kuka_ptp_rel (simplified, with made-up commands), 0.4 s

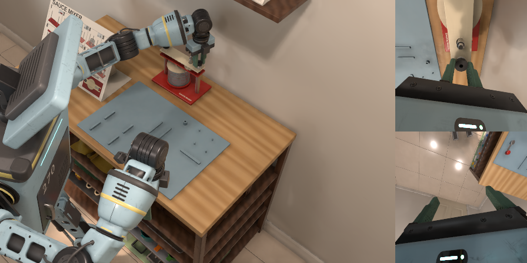R joints 110 25 -69 94 -77 115 -106, 418 -112 398, 0 1 -100, 0 100 1, 110. L joints 71 63 -37 51 62 -103 -67, 439 674 190, 0 0 -100, 71 70 0, 27. Torso joints 515. Base. Camera 582 -729 1450, -6 63 -77, 99 15 5

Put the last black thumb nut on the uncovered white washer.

L: PTP_REL {A1 -0.54, A2 -0.07, A3 0.07, A4 -0.02, A5 0.12, A6 0.48, A7 0.06}
L: GRIP(18.7)
